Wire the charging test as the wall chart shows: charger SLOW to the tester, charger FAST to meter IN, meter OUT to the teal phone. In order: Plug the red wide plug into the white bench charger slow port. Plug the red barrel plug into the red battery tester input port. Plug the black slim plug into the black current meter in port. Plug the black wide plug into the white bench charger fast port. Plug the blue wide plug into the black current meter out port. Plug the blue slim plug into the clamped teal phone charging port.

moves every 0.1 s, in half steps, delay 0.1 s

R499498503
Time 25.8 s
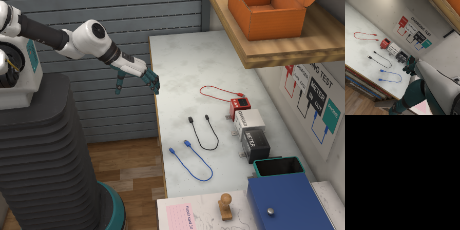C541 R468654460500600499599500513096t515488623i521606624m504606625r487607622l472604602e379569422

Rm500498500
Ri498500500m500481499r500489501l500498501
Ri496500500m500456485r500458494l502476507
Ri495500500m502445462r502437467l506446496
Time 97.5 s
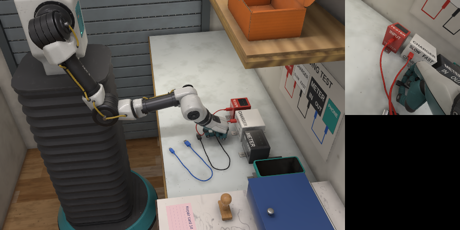C541 R536734487498599512598500517001t518534606i519557608m506543573r490540565l479539559e434691485

Rt502518490i503483489m500500497r500500497l501500497
Rm500500497r500500497
Ri503482489m500500497r500500497l500500498
Rm500500497r500500497l500500498
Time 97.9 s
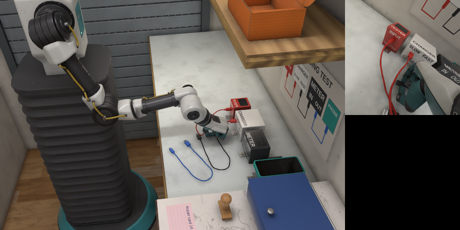C541 R536734487498599512599500517001t518534606i519558608m506543569r490540561l479539556e434691485

hold
Rm500500497r500501497l500501498
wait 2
R501494496i504482488m500501498r499501499l500501499
R502488489
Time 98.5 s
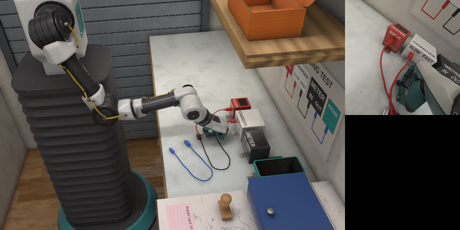C541 R536734487498599512598500517001t518534606i518557608m506543565r490541557l479540553e434691485

R503476480
R505464477m500501499r500501499l500501499
R505450483
R502442493500502500500
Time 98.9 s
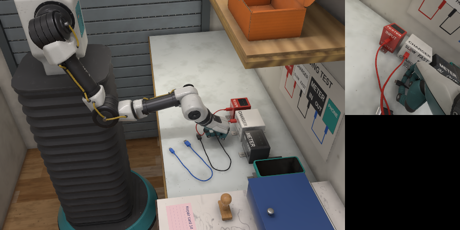C541 R536731484498599512599500517001t518534606i518557608m506544563r490542557l478541552e435691482

R497434492501510502500
R494430483499524503500
R492438465499548504500
R488454447500572506500
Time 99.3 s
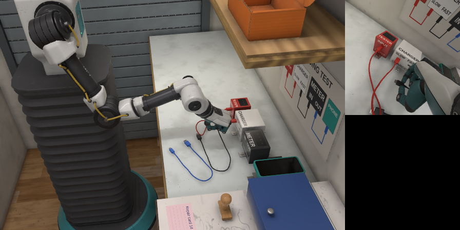C541 R536719481498599512599501510002t518534606i518557608m506545562r490542556l478542551e437690480

R487468434500590506500
R489474434499598504500
R492476435497600503500
R492478437496600501500
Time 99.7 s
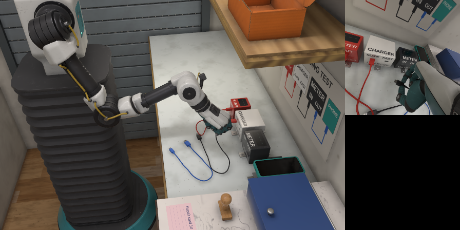C541 R535712470501599513590504458002t518534606i518557608m506545562r490542556l478542551e437690482

R496478440496596499500
R494482447495588498500
R494484460495570498500
R494486470495552498500
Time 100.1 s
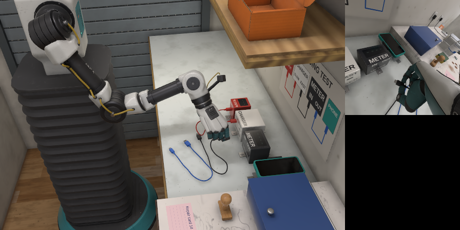C541 R534708458509599508547503412002t518534606i518557608m506545562r490542556l478542551e443687485

R497490484496530499500
hold
hold
hold
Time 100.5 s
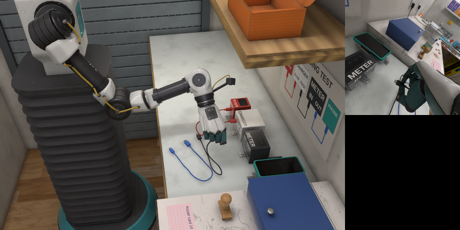C541 R534707453511599503524500403002t518534606i518557608m506545562r490542556l478542551e447685485

hold
hold
B500500501
B501499510
B502498526
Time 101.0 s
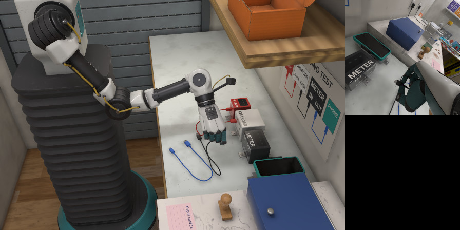C541 R534707453511599503525500403002t518534606i518557608m506545562r490542556l478542551e447685486

B502497544
B503497554
R499498503 B503496554
B503497544
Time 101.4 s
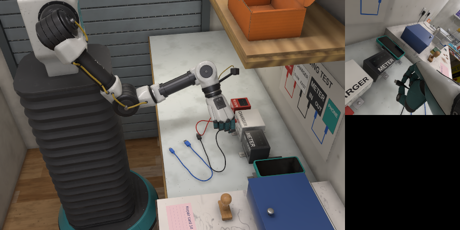C541 R544707470510599504537500407002t518534606i518557608m506545562r490542556l478542551e452685490

B501498526
hold
R494494502501500497500
hold
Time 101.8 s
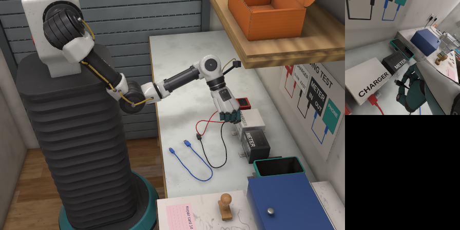C541 R548707479510599505543500409002t518534606i518557608m506545562r490542556l478542551e456685494

hold
hold
hold
hold
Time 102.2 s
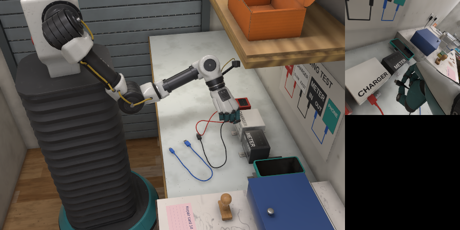C541 R548707479511599505542500409002t518534606i518557608m506545562r490542556l478542551e456685494

hold
R496496499500502500500
R483494487499510498500
R473494471499522498500
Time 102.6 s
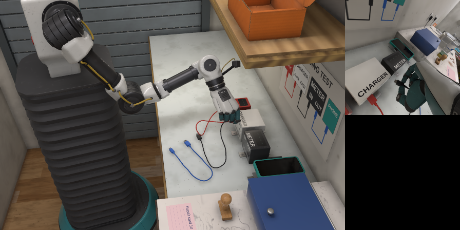C541 R548707479511599505542500409002t518534606i518557608m506545562r490542556l478542551e456685494

R472510451499536498500
R485530440500544500500
R506554445499538503500
R526562461501528502500t501517490i504482486r500501500
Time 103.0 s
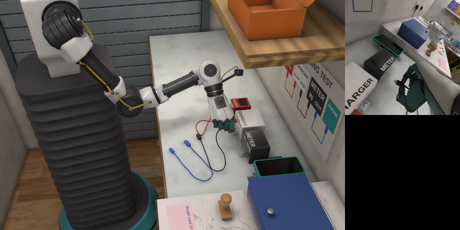C541 R544711469513599502519500402002t518534606i518557608m506545562r490542556l478542551e455686489

R529562481501516502500
R521552495
R509530501
R501508502
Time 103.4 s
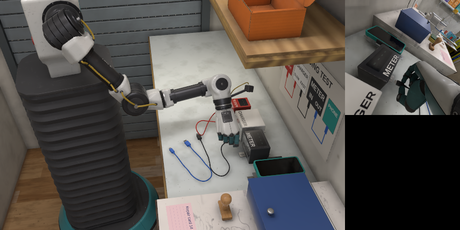C541 R549723465511599501509500400002t517534606i519557608m506545562r490543556l478542551e460683488

hold
hold
hold
R501496502497504499500
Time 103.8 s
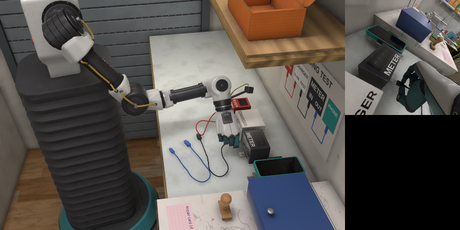C541 R549723465512599501509500400002t517534606i519557608m506545562r490543556l478542551e460683488

R505496502496510499500
R508496504494514500500
R508496504494512500500
R508496504496508499500
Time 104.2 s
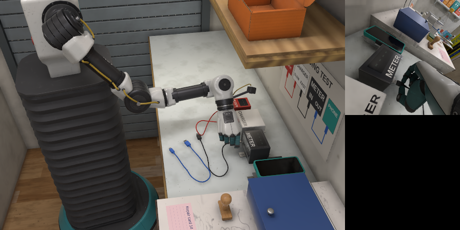C541 R550723465512599498503497400002t517534606i519557608m506545562r490543556l478542551e463681490

R509496501
R511494500
R509496501
R507496502500502500500
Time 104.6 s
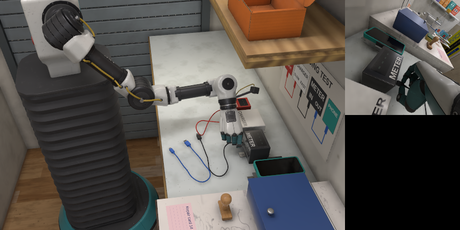C541 R552723465512599496500496400002t517534606i519557608m506545562r490543556l478542551e466679491

R508496504500504500500
R510494503497508499500
R512494504497508499500
R512494504497506499500
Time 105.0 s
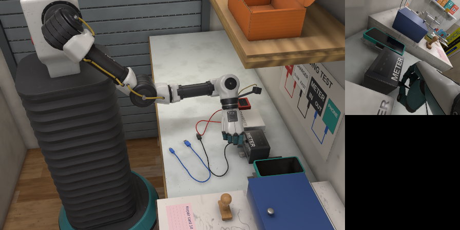C541 R553724465511599495497495400001t516534606i519557608m506545562r490543556l478542551e468677492

R514494504497504499500
R514494504497504499500
R514494504t506517491
hold
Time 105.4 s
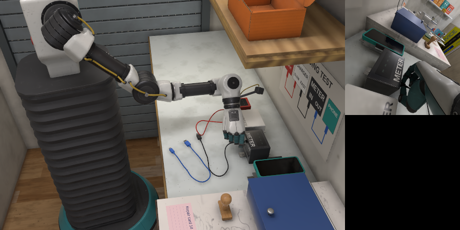C541 R555724465511599493493494400001t513535606i519557608m506545562r490543556l478542551e470674493

hold
hold
hold
hold
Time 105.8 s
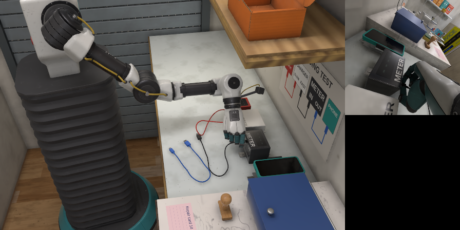C541 R555724465511599493493494400001t513535606i519557608m506545562r490543556l478542551e471674494

hold
Rt508517491
hold
hold
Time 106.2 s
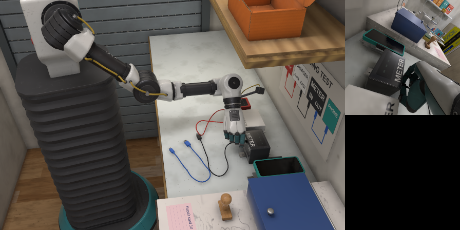C541 R555724465511599493493494400001t513535606i519557608m506545562r490543556l478542551e471674494

R510492503500502500500
R511492502500506500500
R512492504501506497500
R514492504501506497500
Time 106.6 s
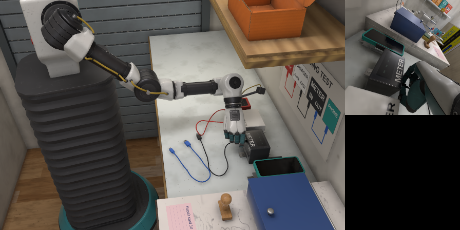C541 R555723465511599493491494401001t514534606i519557608m506545562r490543556l478542551e472673494

hold
R511494502500502500500
hold
R507494502
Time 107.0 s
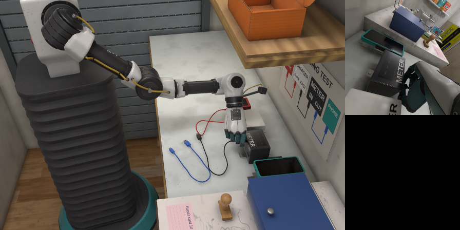C541 R556723465511599493489494401001t515534607i519557608m506545562r490543556l478542551e474671494

hold
Ri504483488
hold
hold
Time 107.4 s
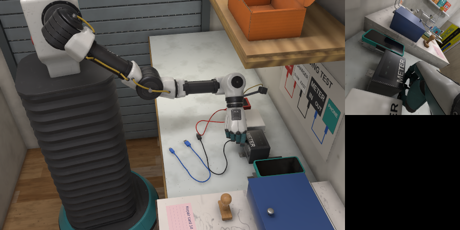C541 R556723466511599493489494401002t516534607i519557608m506545562r490543556l478542551e474671495

R506494500
R508494499499498498500t506518490
hold
R510492499499496498500
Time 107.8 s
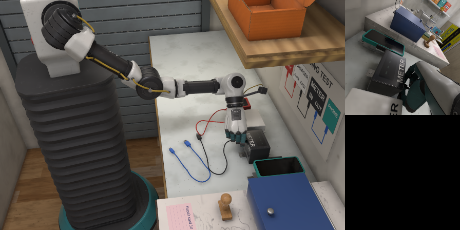C541 R557723466511599493490494401001t516534607i519557608m506545562r490543556l478542551e474671495

R512492498500496500500
hold
R512492498
hold
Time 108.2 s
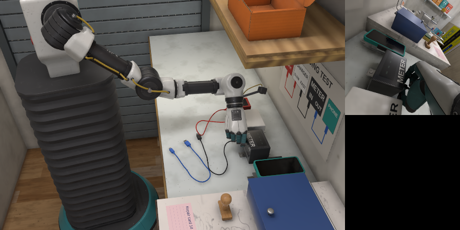C541 R557723465511599493491494401001t516534607i519557608m506545562r490543556l478542551e474671494

hold
R508492497501492497500t504512494i502489494
R503492497501484497500t501502499i501498499
R499490496502482499500t500498500i500502500
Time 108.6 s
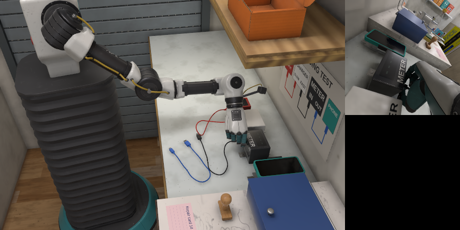C541 R557723465511599494495494400002t516534607i518556608m506545562r490543556l478542551e473672494

R497490497503484501500t500496500i499504500
R494488500503488501500t500493500i498509499m500500502r500499501l500499501
R490484501502492499500t501491501i499509500m500499506r500498504l500500503
R488476502502496499500t501495500i499506500m500498507l501498505
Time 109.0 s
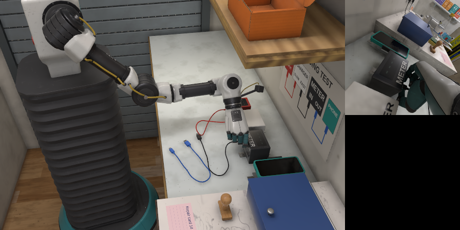C541 R557722465512599496505496400011t515528607i518563607m506545564r490542557l478541552e469676492

R487470500t502500499m500499507r500499507l501499503
R485464501500498500500m500500506l501498504
R480462503501492502500r500500504
R469470509503472503500t500501500r500500502l501499503
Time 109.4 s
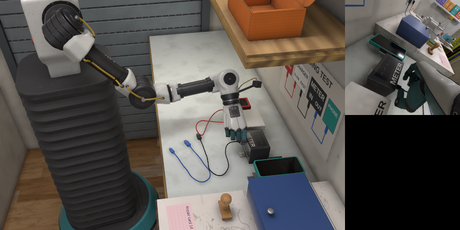C541 R555717465512599497507497400014t517526606i517567608m506543573r490540564l479539557e467678491

R457480515504452505500m500500501r500500502l500500502
R443492524506428504500
R434498530506414504500
R429502534505404502500
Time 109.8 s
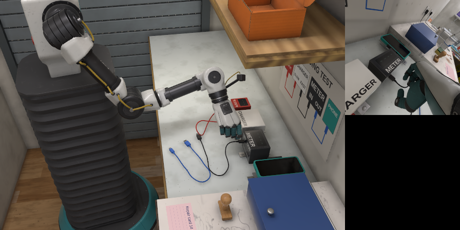C541 R546714469509600504542500409013t517527606i517567608m506543574r490540566l479539559e456685486

R430502535504400501500
R429502540504398499500
R429500540503400497500
R430500542502404495500
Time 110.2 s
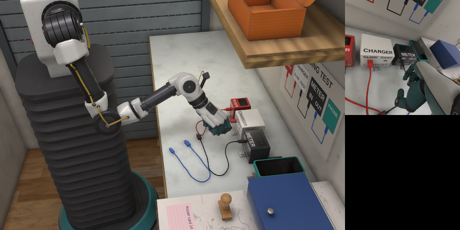C541 R532715476503599510589502455013t517527606i517567608m506543574r490540566l478539559e436693474

R437502537502414495500
R449508531501434497500
R468512522501456497500
R486510514502478499500
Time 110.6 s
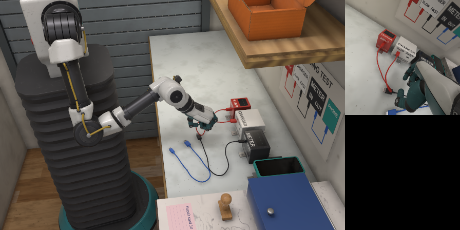C541 R521716482500599511600500505013t517527606i517567608m506543574r490540566l478539559e423692458

R496504506
hold
R501498502500500500500
hold
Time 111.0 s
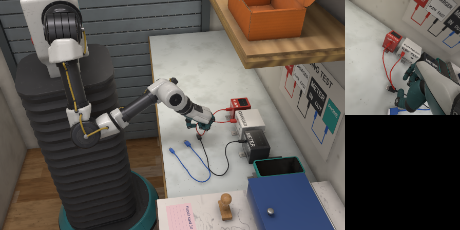C541 R520717483499599512599500512013t517527606i517567608m506543574r490540566l478539559e421691455

hold
R501524502500496500500t500499500i500501500
R503550501501492502500
R501568502501490502500
R501564502
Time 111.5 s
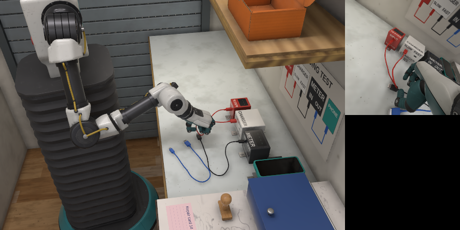C541 R520723483498599512599500515014t517526606i517568608m506543574r490540566l478539559e421691456

R499552503
R499536503
R501518502
R500510500
